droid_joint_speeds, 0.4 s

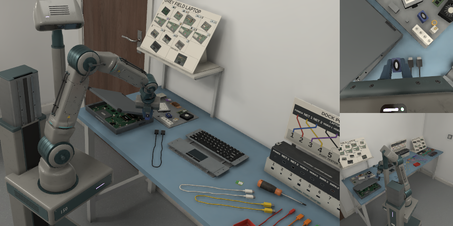R joints -75 15 0 110 24 43 114, 128 497 89, -21 31 -93, 82 57 0, 21. Torso joints 355. Base. Camera 1124 -801 1013, -49 73 -48, 80 59 8

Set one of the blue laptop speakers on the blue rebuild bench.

[0.05, 0.05, 0.02, 0.22, 0.12, -0.28, -0.09, 0.86, 0.000, 0.000, 0.000, 0.000]
